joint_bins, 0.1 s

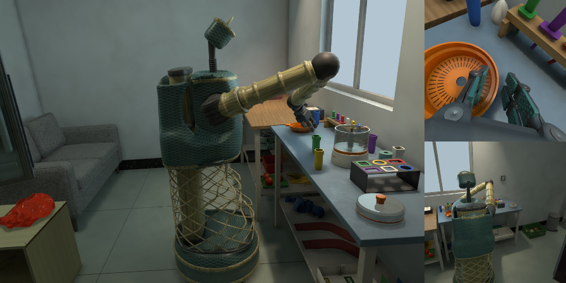R joints 114 16 63 124 54 53 90, 622 171 39, 51 36 -78, 58 -81 0, 38. Torso joints 506. Base. Camera 168 -1615 547, -9 95 -31, 100 7 -6

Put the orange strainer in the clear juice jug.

128 128 128 128 128 128 128 0 128 128 128 128
